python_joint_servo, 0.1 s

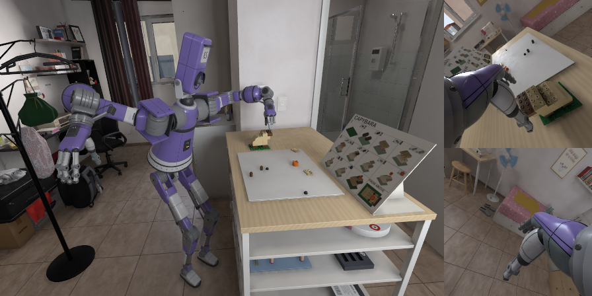R joints 87 142 -52 121 -88 68 -132, 209 -572 266, 0 0 -100, 54 -84 1, 96, tips 15 -12 123, 21 106 124, 4 106 125, -13 107 122. L joints 117 109 -84 106 122 -75 -56, 328 450 139, 0 0 -100, -63 77 0, 70, tips 15 12 123, 15 -104 124, 6 -44 75, -10 -40 66. Torso joints 434. Base. Camera 911 -788 553, -57 73 -38, 80 60 -6
right.servo_j([1.524, 2.485, -0.912, 2.104, -1.538, 1.187, -2.302])
right.gripper.move(0.096)
right.move_thumb(0.015, -0.012, 0.123)
right.move_index(0.021, 0.106, 0.124)
right.move_middle(0.004, 0.106, 0.125)
right.move_ring(-0.013, 0.107, 0.122)
left.servo_j([2.034, 1.903, -1.466, 1.853, 2.125, -1.306, -0.973])
left.gripper.move(0.070)
left.move_thumb(0.015, 0.012, 0.123)
left.move_index(0.015, -0.104, 0.124)
left.move_middle(0.006, -0.044, 0.075)
left.move_ring(-0.010, -0.040, 0.066)
torso.move(0.434)
base.move(0.000, 0.000, 0.000)

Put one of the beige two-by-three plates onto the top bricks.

right.servo_j([1.523, 2.484, -0.912, 2.104, -1.538, 1.188, -2.300])
left.servo_j([2.035, 1.863, -1.423, 1.824, 2.117, -1.329, -0.924])
left.gripper.move(0.055)
left.move_thumb(0.015, 0.000, 0.124)
left.move_index(0.015, -0.092, 0.125)
left.move_middle(0.007, -0.043, 0.075)
left.move_ring(-0.010, -0.041, 0.065)
